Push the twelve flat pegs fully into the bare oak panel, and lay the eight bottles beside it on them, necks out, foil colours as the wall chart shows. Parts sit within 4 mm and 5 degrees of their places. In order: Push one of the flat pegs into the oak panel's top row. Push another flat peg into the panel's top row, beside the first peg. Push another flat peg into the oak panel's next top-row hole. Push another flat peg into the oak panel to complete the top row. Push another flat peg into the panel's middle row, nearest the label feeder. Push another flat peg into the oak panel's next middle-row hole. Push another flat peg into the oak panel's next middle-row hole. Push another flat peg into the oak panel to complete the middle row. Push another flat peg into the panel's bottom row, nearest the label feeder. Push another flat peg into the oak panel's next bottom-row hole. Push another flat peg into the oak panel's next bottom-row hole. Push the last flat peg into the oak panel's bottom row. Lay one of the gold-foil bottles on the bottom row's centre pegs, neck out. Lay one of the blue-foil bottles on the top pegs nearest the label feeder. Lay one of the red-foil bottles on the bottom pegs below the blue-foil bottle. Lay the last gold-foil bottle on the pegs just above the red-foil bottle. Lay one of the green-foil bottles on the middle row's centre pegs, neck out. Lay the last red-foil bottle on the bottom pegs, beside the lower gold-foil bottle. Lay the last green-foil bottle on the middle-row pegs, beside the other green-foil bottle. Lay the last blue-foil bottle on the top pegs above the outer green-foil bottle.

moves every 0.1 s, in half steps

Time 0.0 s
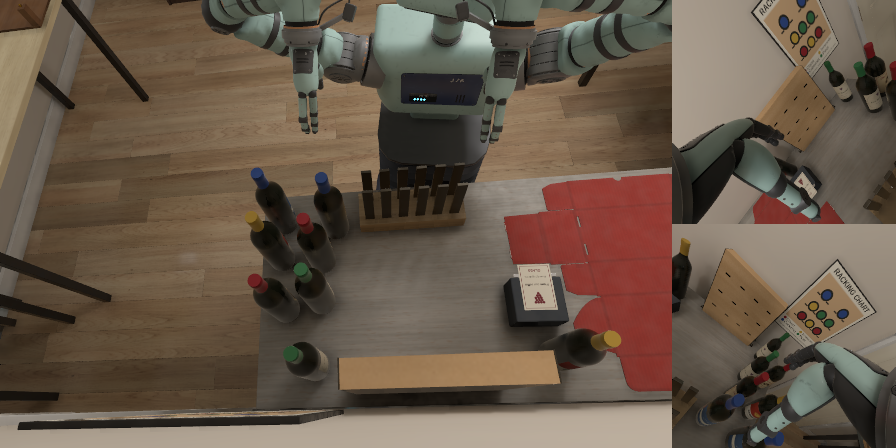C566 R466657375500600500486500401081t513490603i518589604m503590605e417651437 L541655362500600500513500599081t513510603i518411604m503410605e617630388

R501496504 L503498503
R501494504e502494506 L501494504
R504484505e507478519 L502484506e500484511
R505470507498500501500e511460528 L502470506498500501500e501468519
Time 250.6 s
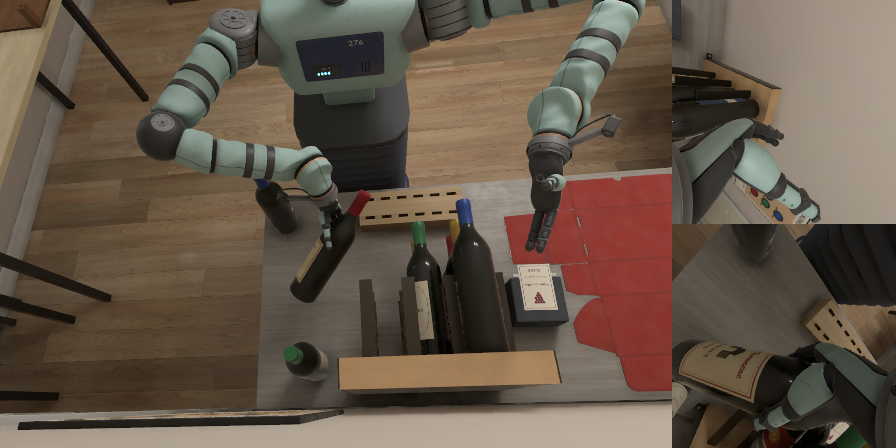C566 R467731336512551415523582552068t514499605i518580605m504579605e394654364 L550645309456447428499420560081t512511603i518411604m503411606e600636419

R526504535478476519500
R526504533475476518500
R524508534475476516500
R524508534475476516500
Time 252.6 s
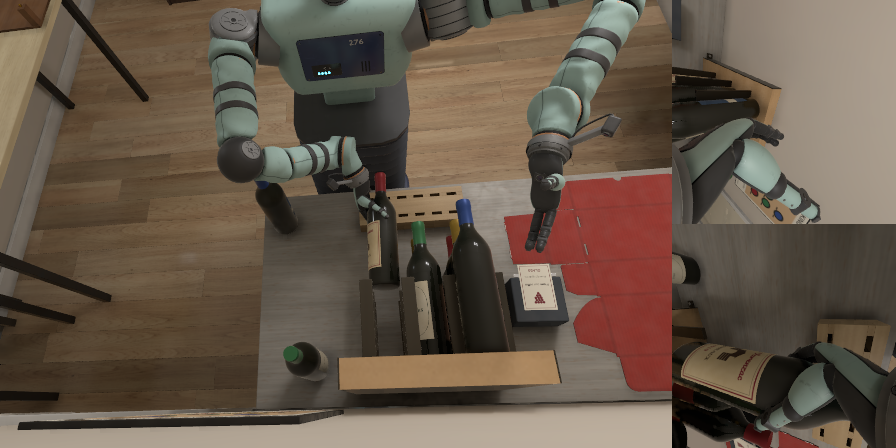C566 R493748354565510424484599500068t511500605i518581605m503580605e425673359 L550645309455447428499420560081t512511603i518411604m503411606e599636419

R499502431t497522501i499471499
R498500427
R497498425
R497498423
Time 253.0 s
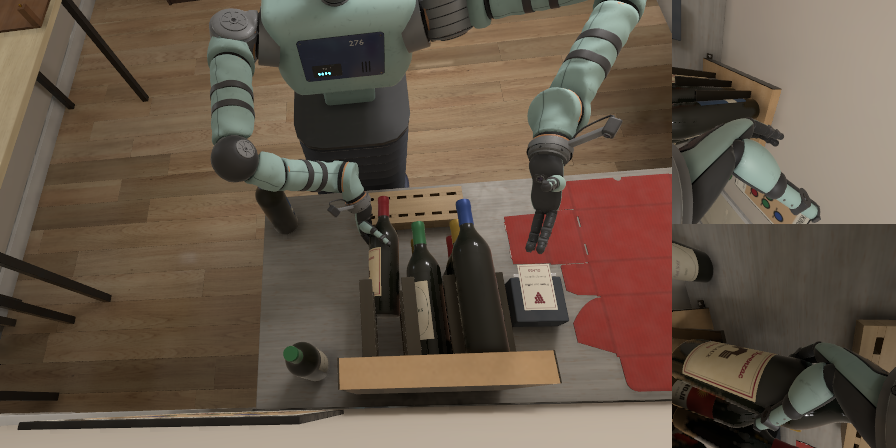C566 R494750335564510424485599500068t512500606i517582605m503581605e423670359 L550645308456447428499420560081t512511603i518411604m503411606e599636419

R499496422
R499496424
R498496427
R497496431
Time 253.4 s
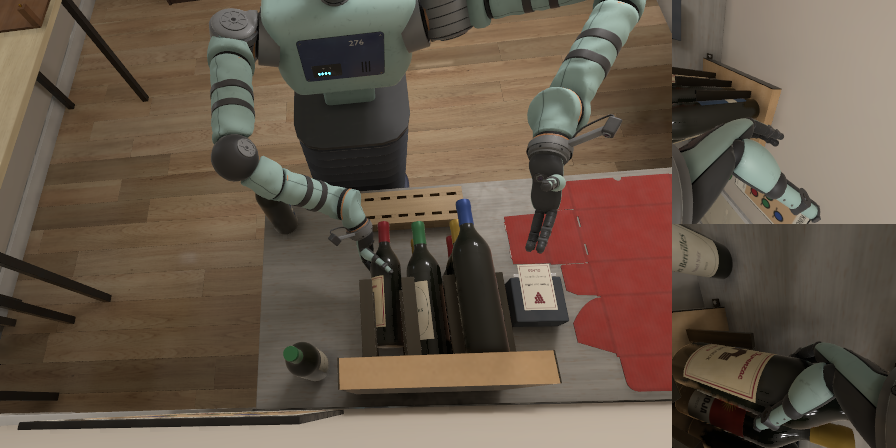C566 R494751318564510424485599500068t512500606i517582605m503581605e423670359 L550645309456447428499420560081t512511603i518411604m503411606e599636419

R497496441
R498496453494502501500
R497498468t497521500i501469498m502481499
R498502480t498516501i500476500m502486500
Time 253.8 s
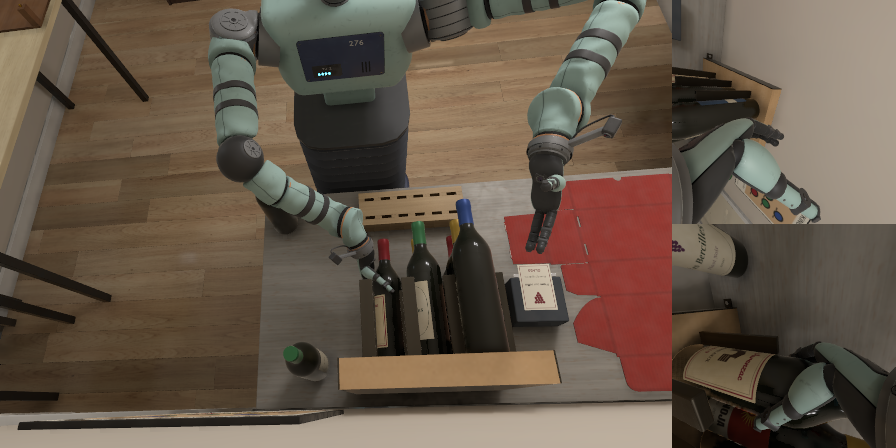C566 R494753308564510424484599499068t511500606i517581605m503580605e425671359 L550645309456447428499420560081t512511603i518411604m503411606e599636419

R498506492494500499500t499505501i500492501m500495500
R499506496t500501500i500502500m500501500
R501506496t500501500i500502500m500502500
Rt500501500i500502500m500503500
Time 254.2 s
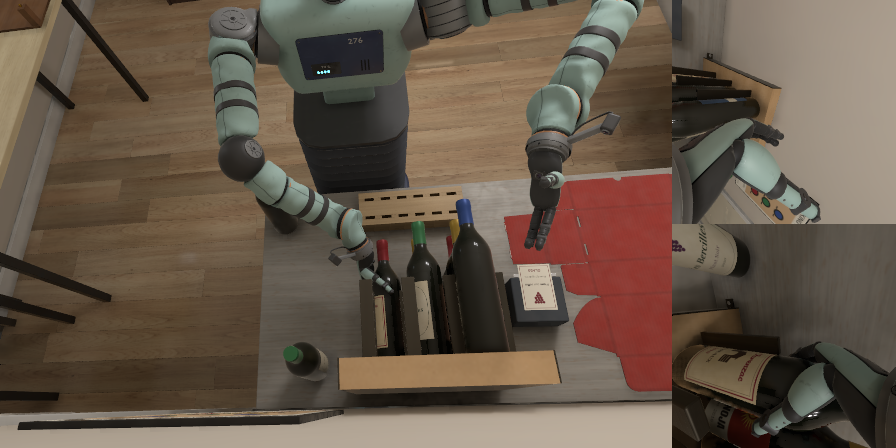C566 R494754308564508424484599496074t512496605i517583605m503582605e426674360 L550645309455447428499420560081t512511603i518411604m503411606e599636419

Rt500501500i500503500m500503500
Rt500499500i500507499m500507500
R497500505500498500500t500497499m500506500
R494500508502496500500t501496499i501502500m501504500
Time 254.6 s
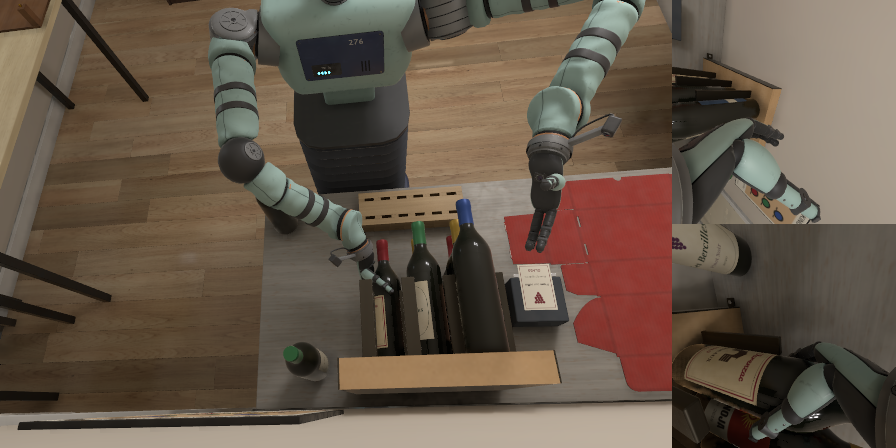C566 R494754308565507425484599496081t512492604i517590604m502589605e425674360 L550645309456447428499420560081t512511603i518411604m503411606e599636419

R494500510504494499500t501497499
R494498510502494502500t501497499
R493498506500496500500
hold
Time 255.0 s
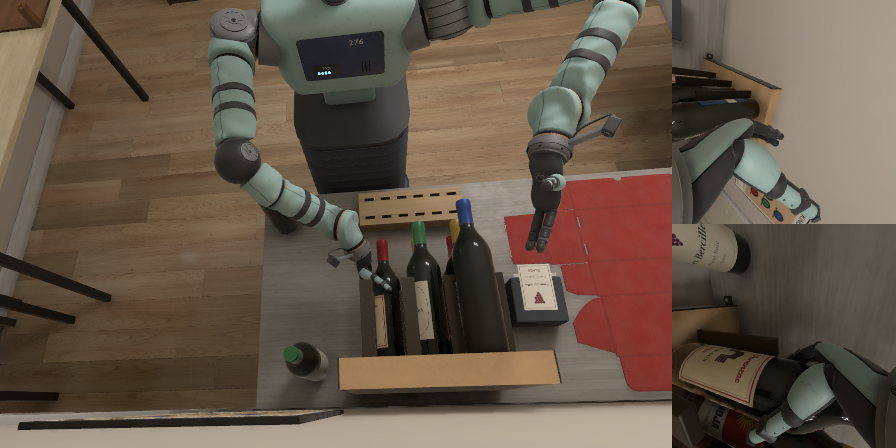C566 R493754309568508427484599497081t513489603i518589604m503589605e423674359 L550645309456447428499420560081t512511603i518411604m503411606e599636419

R498496502t499500500
hold
hold
R482496520
R461492544
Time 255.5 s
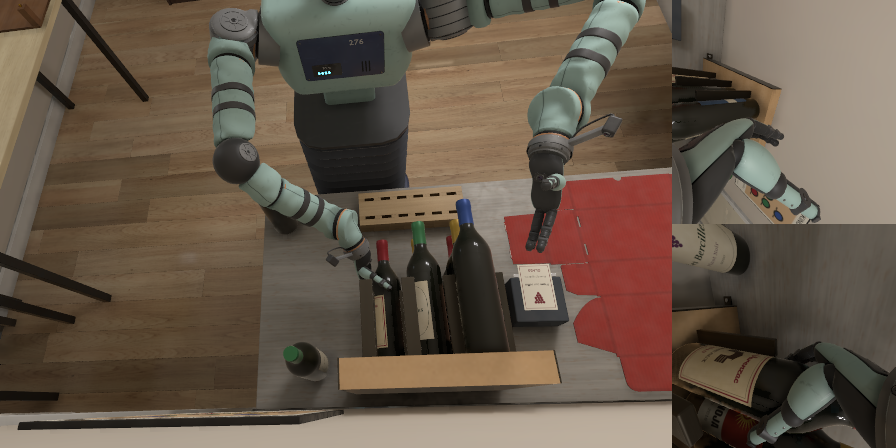C566 R492754310568508427484599497081t512489603i518589604m503589605e421673359 L550645309456447428499420560081t512511603i518411604m503411606e599636419

R443484546504504499500
R436476535505510497500e449472499
R449474518509518494500e466472502
R467474497514524491500e484474502
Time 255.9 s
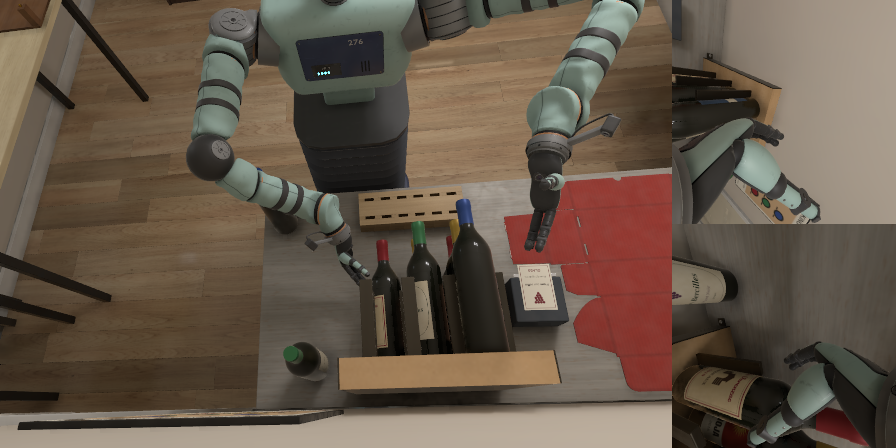C566 R480750317562510422487599502081t512489603i518589604m503589605e411668359 L550645309455447428499420560081t512511603i518411604m503411606e599636419

R478476486518528490500
R482480486518528490500
R483480487518528488500
R483480487520528487500
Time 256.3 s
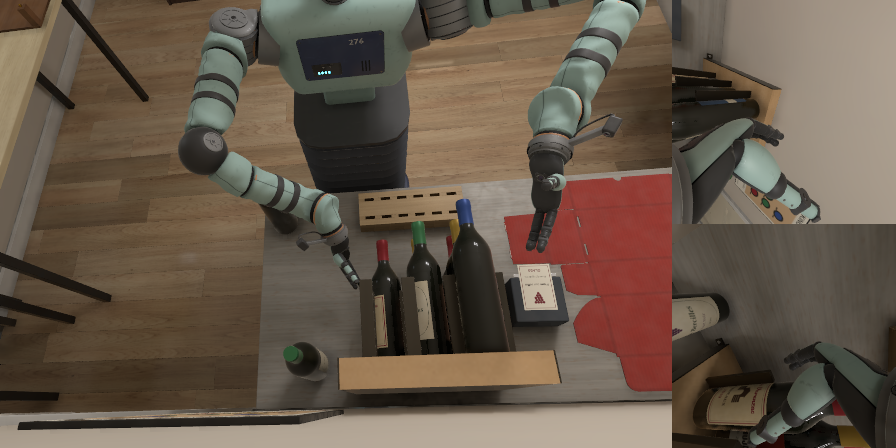C566 R475746314546517413497598518081t512489603i518589604m503589605e410663359 L550645309456447428499420560081t512511603i518411604m503411606e599636419

R482476486520528487500
R482478486520526487500
R484478485520524487500
R484478485522524487500
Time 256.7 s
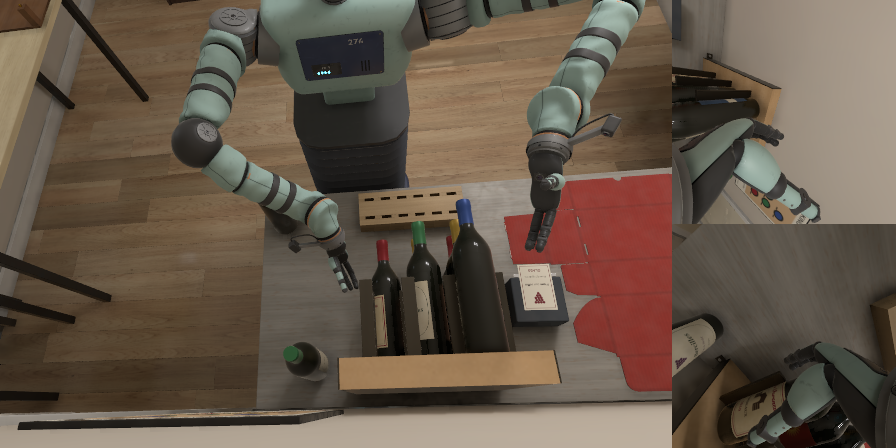C566 R472742310530527408512594532081t512489603i518589604m503589605e410656360 L550645309456447428499420560081t512511603i518411604m503411606e599635419

R484476485522524487500
R484476483521524485500
R482476484521524485500
R482474486521522483500e504470507
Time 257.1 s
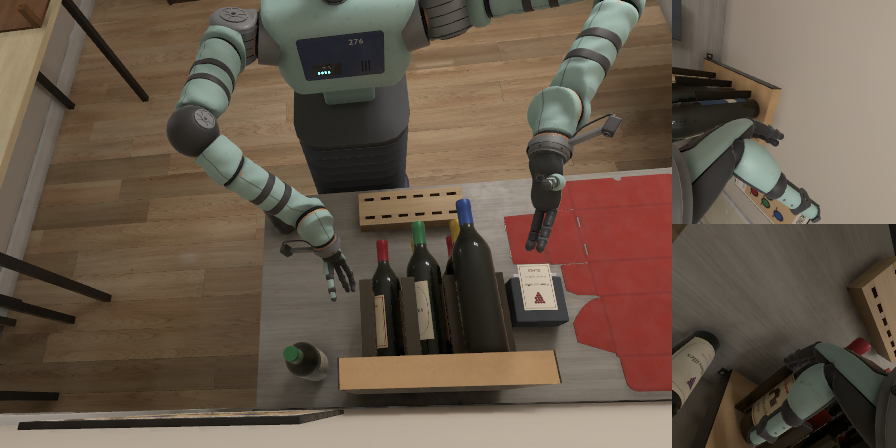C566 R468738306516540410529585543081t512489603i518589604m503589605e411649361 L550645309456447428499420560081t512511603i518411604m503411606e599635419

R484474485520522481500e491482506
R484474483520522481500e482494504
R484474485520520481500
R484474485520520479500
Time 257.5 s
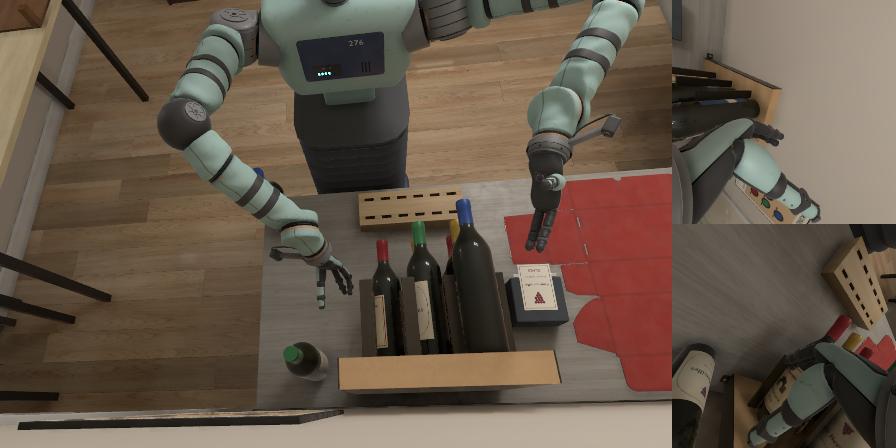C566 R465733302509552415548572549081t512489603i518589604m503589605e407646362 L550645309456447428499420560081t512511603i518411604m503411606e599636419

R482474486518522480500
R482474486517522478500
R484474485517520476500
R482476484515520476500
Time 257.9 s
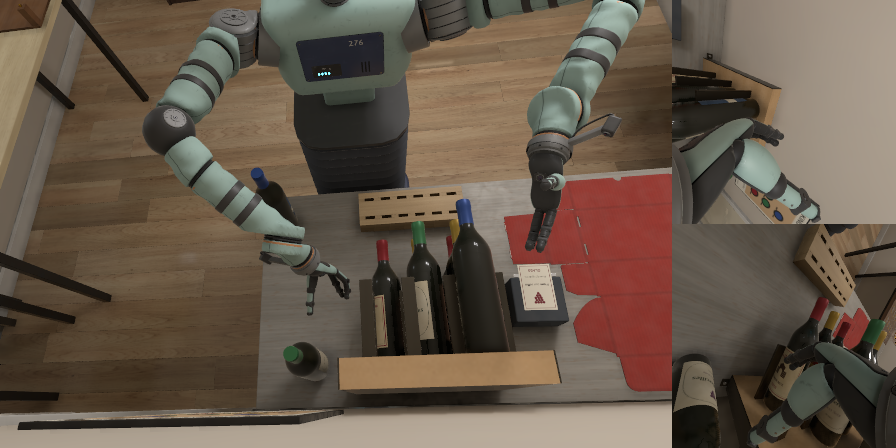C566 R461728299505562422568555549081t512489603i518589604m503589605e398651363 L550645309456447428499420560081t512511603i518411604m503411606e599636419

R481478482513522477500
R481478482513522477500
R480478482511522475500
R478480483509524475500
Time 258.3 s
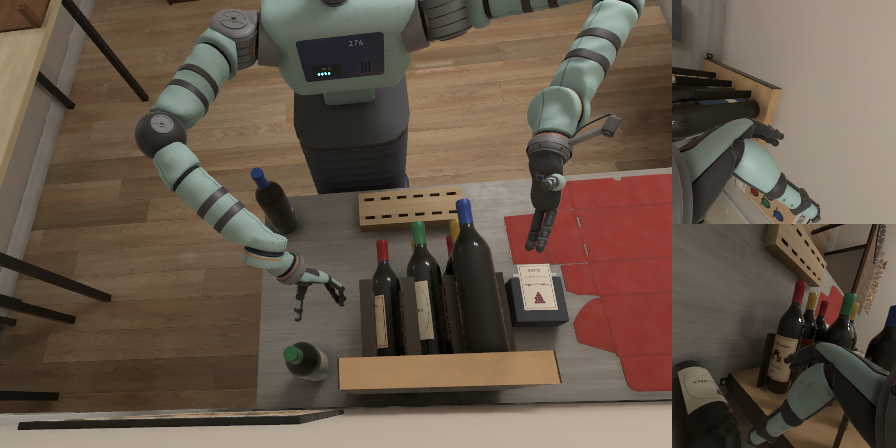C566 R457724294504569428584537540081t512489603i518589604m503589605e391656364 L550645309456447428499420560081t512511603i518411604m503411606e599636419

R477482481509524475500
R477482481507524476500e482516504
R477486479505526476500e485510505
R479488478505526476500e488514503
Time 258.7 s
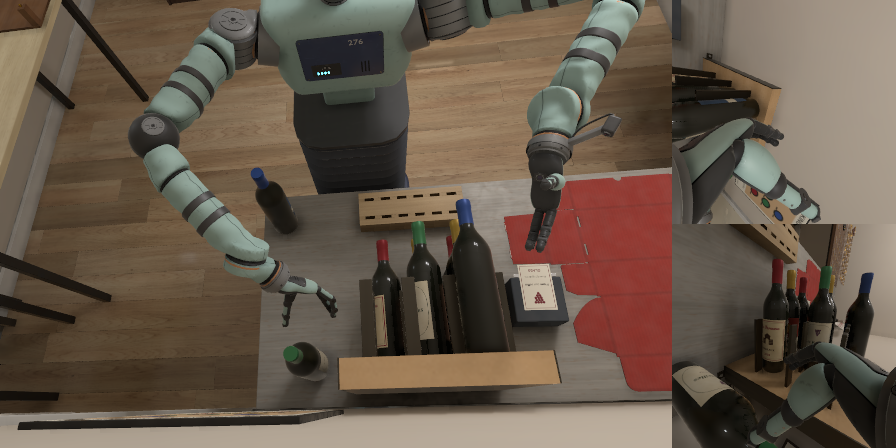C566 R452721289504573431595518524081t512489603i518589604m503589605e387658365 L550645309455447428499420560081t512511603i518411604m503411606e599636419

R478494476505526478500e492514502
R477498472502526481500e498516498
R481510470501524485500
R485522471501518487500
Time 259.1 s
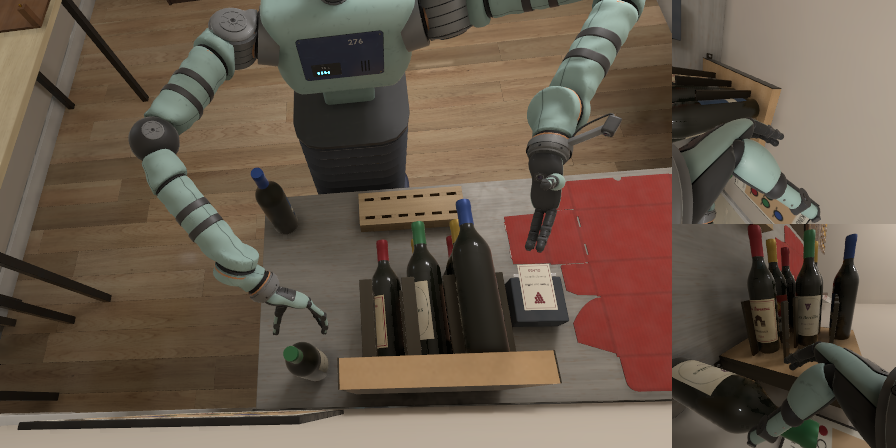C566 R448722283501574433600503505081t512489603i518589604m503589605e386661365 L550645309456447428499420560081t512511603i518411604m503411606e599635419

R491520479501510494500
R496506493
R498498502
hold
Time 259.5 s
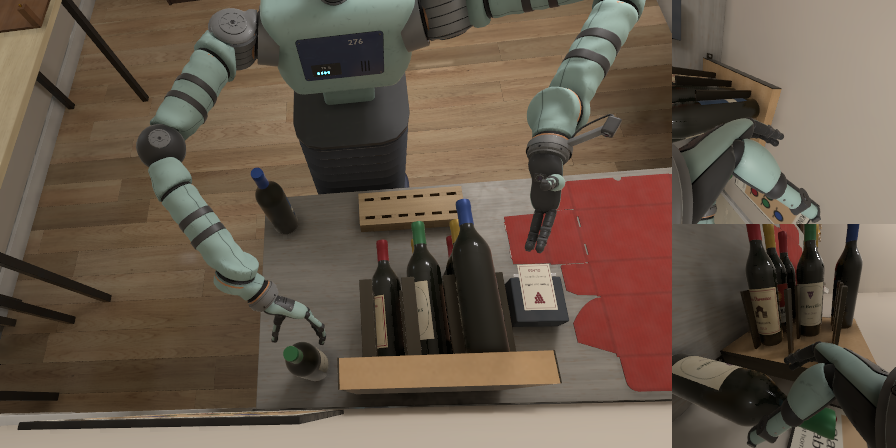C566 R447725280500575434600501501081t512489603i518589604m503589605e387665365 L550645309456447428499420560081t512511603i518411604m503411606e600635419

hold
hold
hold
hold
hold
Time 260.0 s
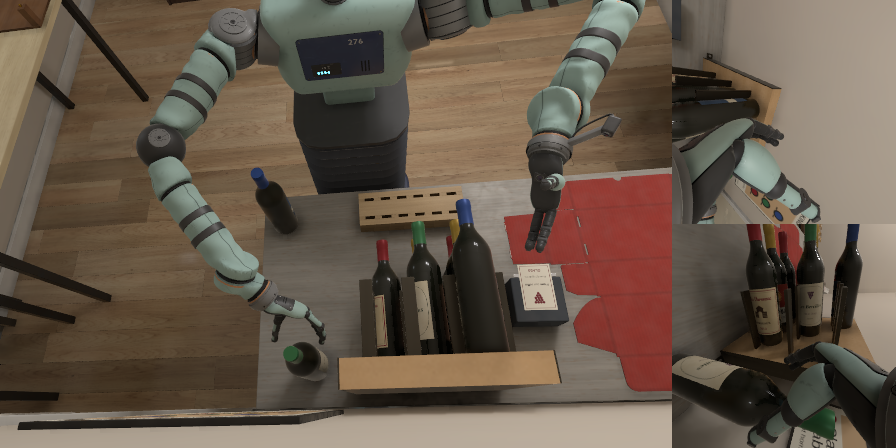C566 R447725280500575433600501501081t512489603i518589604m503589605e387665365 L550645309456447428499420560081t512511603i518411604m503411606e599635419

R499522488
R500546473
R499556469
R499556467498502498500
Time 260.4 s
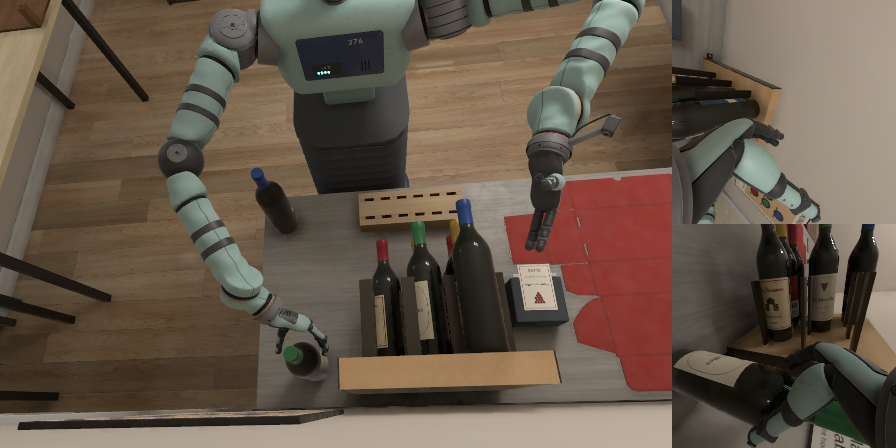C566 R447733275500575434600501501081t512489603i518589604m503589605e392676363 L550645309456447428499420560081t512511603i518411604m503411606e599635419

R500548471
R498538480e549558497
R498520492e531538499
R498506500
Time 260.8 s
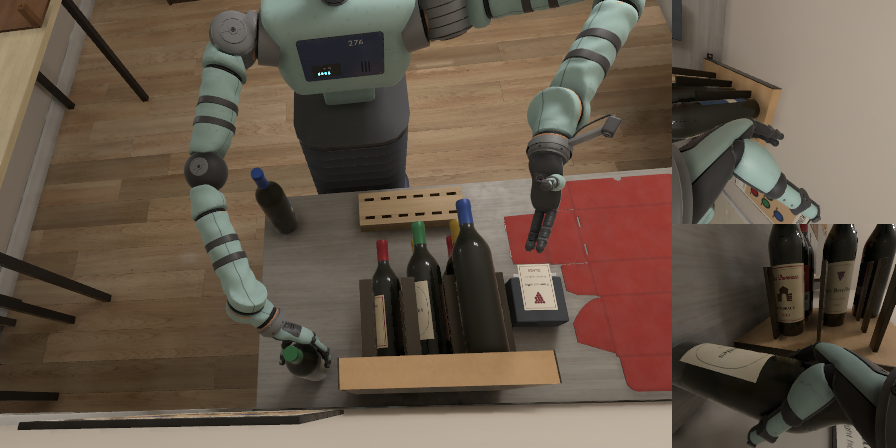C566 R447742269501574433600500501081t512489603i518589604m503589605e401688363 L550645309456447428499420560081t512511603i518411604m503411606e599636419

hold
Rt500509502i500497501m500497500
Rt500511502i500495501m500495500
Rt500508501m500495500
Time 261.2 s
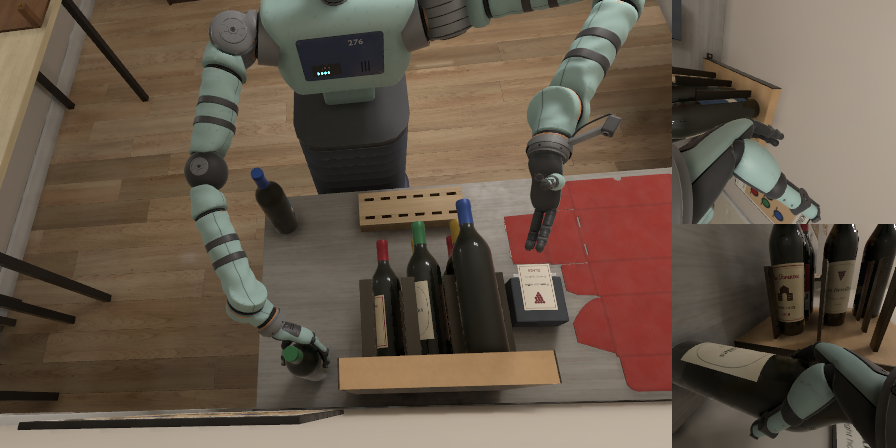C566 R447742269500574433600500500077t512495604i518585605m503586605e401688363 L550645309456447428499420560081t512511603i518411604m503411606e599636419

Rt500501500i500494500m500495500
Rt500499500i500495500m500495500
Ri500495500m500495500
Ri500499500m500495500
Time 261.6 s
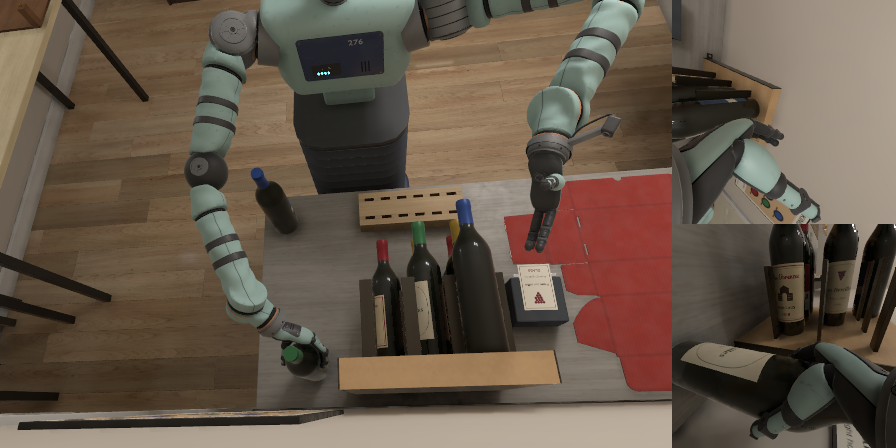C566 R447742269500574433600500500074t513494604i518580605m504580605e401688363 L550645309456447428499420560081t512511603i518411604m503411606e599636419

Rm500495500
Ri500501500m500495500
Rt500508501i500496500m500498500
Rt500521502i500488501m500495500
Rt501532500i500481500m500491499
R499494504t501534499i499479500m500488499
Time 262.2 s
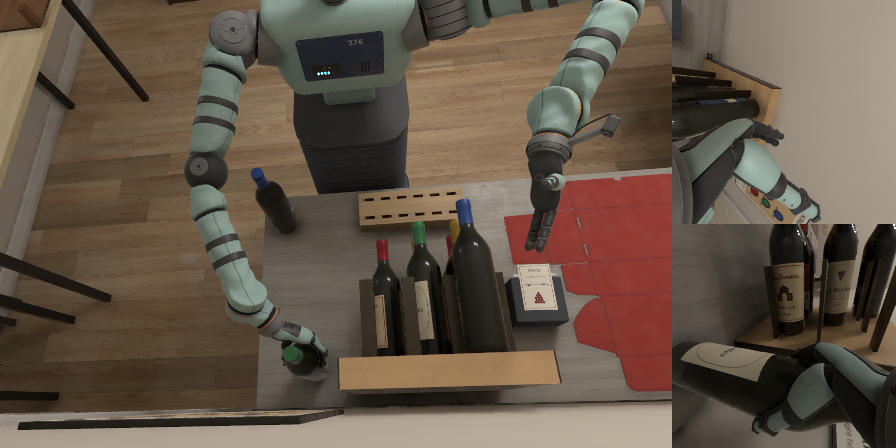C566 R447742269500574433600500500067t513498604i518579605m503577605e401688363 L550645309455447428499420560081t512511603i518411604m503411606e599636419

R503476512t501532499
R507456521i499478500
R516434542500498500500
R524420568500492500500t498530498
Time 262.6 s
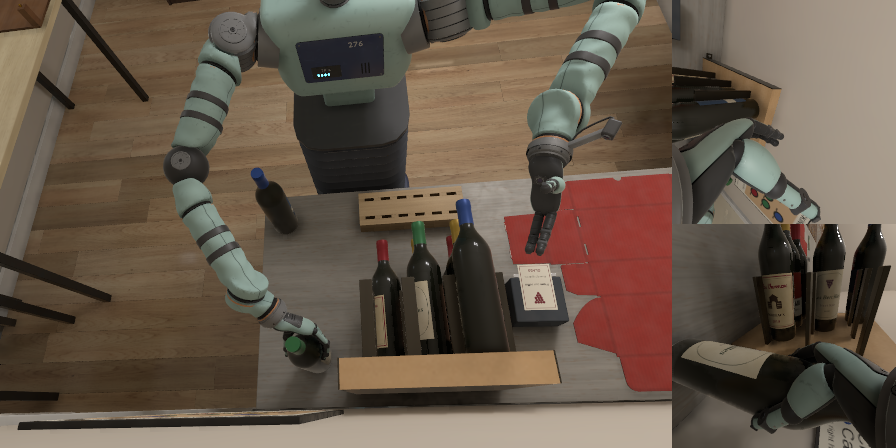C566 R450734275501574433600500502067t515499605i518579606m504578605e393680363 L550645308455447428499420559081t512511603i518411604m503411606e600636419

R524424581500482500500
R524436581502472500500e463466510
R525450572502466500500e472488511
R524456562502464500500t497530498i499477499m500487498e483500506
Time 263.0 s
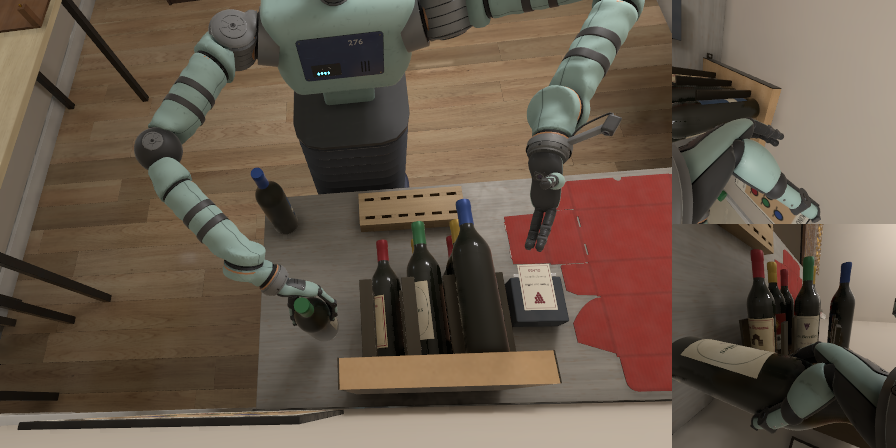C566 R456724292515575435597501523067t515499605i518579606m504578606e383670367 L550645309455447428499420560081t512511603i518411604m503411606e600636420

R522460559502462500500e487504505
R522458559502462500500e491500504
R522462561501464504500e495494503
R524462560498466509500t496530498e503486497
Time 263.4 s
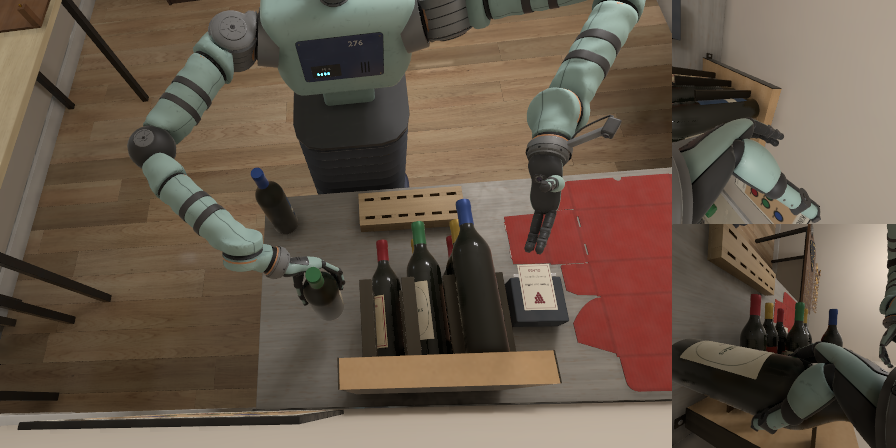C566 R461718304530576442587503548067t515499605i519579605m504578605e379670368 L550645308455447428499420560081t512511603i518411604m503411606e600636419

R523464556495470515500e511474493
R521468548492472520500e515466493
R520472543489476523500e519462492
R520476541487478523500e519460494
